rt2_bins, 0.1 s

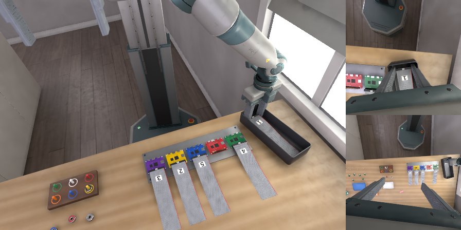R 622 -71 513, 0 0 -100, 0 100 0, 128. L 466 396 24, -5 -2 -100, -42 91 1, 55. Camera 1012 109 678, -68 -2 -73, 8 99 -11

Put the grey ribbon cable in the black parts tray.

0 128 128 128 128 128 128 0 128 128 127 128 128 128 126
